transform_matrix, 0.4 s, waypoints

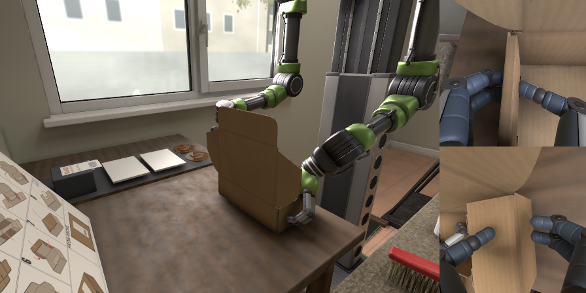R 492 -76 81, 42 42 -80, 2 -89 -46, 46, tips 0 -32 130, 12 31 131, -12 31 131. L 501 168 20, 64 15 -75, 2 -98 -18, 4, tips 0 13 125, 12 -9 131, -12 -6 129. Base. Camera 926 486 410, -54 -77 -34, -82 58 -2
right matrix: 0.906 0.023 0.422 0.492 -0.174 -0.890 0.422 -0.076 0.385 -0.456 -0.802 0.081; gripper: 0.046; thumb: 0.000 -0.032 0.130; index: 0.012 0.031 0.131; middle: -0.012 0.031 0.131
left matrix: 0.765 0.020 0.643 0.501 -0.097 -0.984 0.147 0.168 0.636 -0.175 -0.751 0.020; gripper: 0.004; thumb: 0.000 0.013 0.125; index: 0.012 -0.009 0.131; middle: -0.012 -0.006 0.129
base: 0.000 0.000 0.000

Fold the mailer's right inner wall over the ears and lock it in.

right matrix: 0.901 0.025 0.432 0.492 -0.084 -0.970 0.229 -0.061 0.425 -0.243 -0.872 0.056; gripper: 0.047; thumb: 0.000 -0.033 0.130
left matrix: 0.768 0.015 0.640 0.498 -0.099 -0.985 0.142 0.168 0.632 -0.173 -0.755 0.015; gripper: 0.000; thumb: 0.000 0.006 0.121; index: 0.012 -0.001 0.127; middle: -0.012 0.000 0.126
